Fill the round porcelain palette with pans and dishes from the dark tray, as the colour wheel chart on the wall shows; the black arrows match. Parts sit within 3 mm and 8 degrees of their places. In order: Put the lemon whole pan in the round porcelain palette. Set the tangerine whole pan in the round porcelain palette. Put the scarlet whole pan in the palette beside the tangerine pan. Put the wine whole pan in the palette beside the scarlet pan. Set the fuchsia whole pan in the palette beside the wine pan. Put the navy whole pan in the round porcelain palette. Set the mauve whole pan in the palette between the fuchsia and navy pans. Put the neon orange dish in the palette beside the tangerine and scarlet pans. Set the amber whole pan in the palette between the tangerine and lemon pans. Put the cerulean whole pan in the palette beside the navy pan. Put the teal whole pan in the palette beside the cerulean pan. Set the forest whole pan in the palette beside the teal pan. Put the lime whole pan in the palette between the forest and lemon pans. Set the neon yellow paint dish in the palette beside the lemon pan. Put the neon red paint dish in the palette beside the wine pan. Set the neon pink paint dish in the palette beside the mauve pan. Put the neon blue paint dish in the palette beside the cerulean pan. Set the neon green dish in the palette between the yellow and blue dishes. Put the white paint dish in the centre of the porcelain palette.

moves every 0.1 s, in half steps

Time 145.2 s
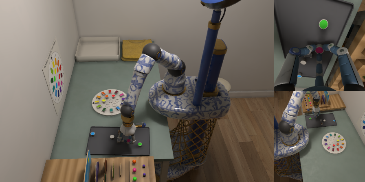C543 R487804475500600500466500406022t500481646i516509646m483509647e519679513

R474480604500496500500
R473486607503496501500
R473490607503496501500
R473490607500496500500e492478555
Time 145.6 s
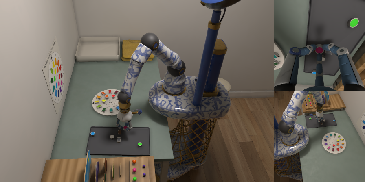C543 R482802495500600500469500405022t500481646i516509646m483509647e517672526

R473492607500496500500
R473494607502496499500
R473496607502496499500
R472498608502496499500
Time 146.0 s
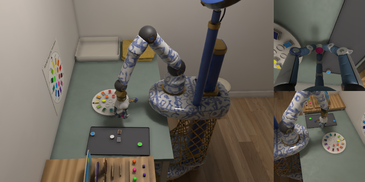C543 R476800520500600499472499404022t500481646i516509646m483509647e514668539

R472500608501496502500
R473500607501496502500
R473502607502496499500
R473506607502496499500
